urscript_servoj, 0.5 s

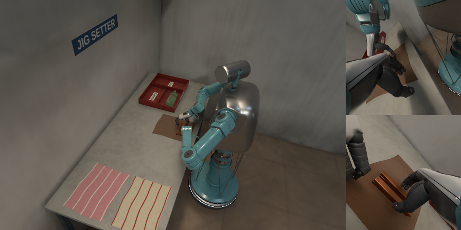R joints 52 19 -83 123 11 -99 78, 374 -6 41, 0 0 -100, 99 16 0, 51, tips 15 14 124, 21 80 125, 4 80 125. L joints 60 64 -86 136 59 -45 -4, 299 136 45, 0 0 -100, -21 98 0, 50, tips 15 -14 125, 21 -79 125, 5 -80 126. Torso joints 295. Base. Camera 117 1285 1292, 19 -73 -66, -95 -31 6
servoj([0.9117, 0.3356, -1.4402, 2.1469, 0.1905, -1.7325, 1.3658]) # right
rq_move(121) # right
set_thumb([0.015, 0.014, 0.124]) # right
set_index([0.021, 0.080, 0.125]) # right
set_middle([0.004, 0.080, 0.125]) # right
servoj([1.0409, 1.1110, -1.5014, 2.3782, 1.0277, -0.7807, -0.0747]) # left
rq_move(121) # left
set_thumb([0.015, -0.014, 0.125]) # left
set_index([0.021, -0.079, 0.125]) # left
set_middle([0.005, -0.080, 0.126]) # left
set_torso([0.295])
set_base([0.000, 0.000, 0.0000])

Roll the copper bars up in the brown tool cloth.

servoj([0.9615, 0.5416, -1.4537, 2.2959, 0.3170, -1.4839, 1.1289]) # right
servoj([1.0472, 1.0872, -1.5059, 2.3672, 1.0405, -0.7883, -0.0969]) # left
rq_move(120) # left
set_base([0.000, 0.000, -0.0001])
